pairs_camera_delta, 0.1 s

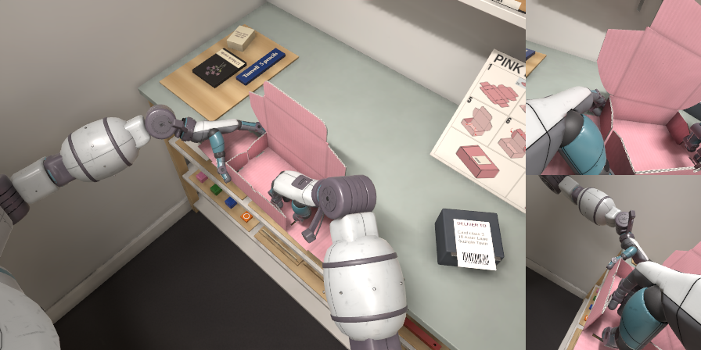R 65 80 1066, -1 46 89, -68 -65 33, 31, tips 21 32 153, 30 84 155, 6 84 155. L -39 -40 1193, 61 78 13, -71 61 -35, 119, tips 21 20 147, 31 -147 141, 7 -144 145. Base. Camera 1780, -7 -56 -82

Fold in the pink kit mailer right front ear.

R: position x=+27 y=+8 z=-6 rotation rx=+3.7 ry=-0.1 rz=+0.3 grip=-1 thumb thumb_x=+1 thumb_y=+1 thumb_z=+0 index index_x=+0 index_y=-1 index_z=+0 middle middle_x=+0 middle_y=+0 middle_z=+0 | L: position x=+1 y=+3 z=+3 rotation rx=-0.5 ry=-0.2 rz=+0.3 thumb thumb_x=-2 thumb_y=-8 thumb_z=+2 index index_x=-2 index_y=+2 index_z=+1 middle middle_x=-2 middle_y=+6 middle_z=+2 | base forward=+0 left=+0 turn_left=+0.0
